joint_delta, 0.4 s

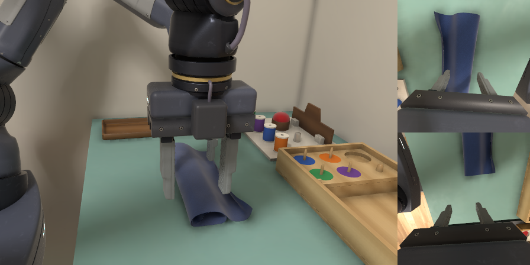R joints -11 14 9 103 -22 71 -60, 403 -158 117, 1 0 -100, 100 -3 1, 57. L joints -12 35 22 94 -32 68 -43, 445 41 58, 0 0 -100, -100 3 0, 65. Torso joints 374. Base. Camera 306 -489 323, 26 89 -37, 97 -26 4

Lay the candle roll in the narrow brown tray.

R501500499499502506497503 L500500500501501499500500 B500500500
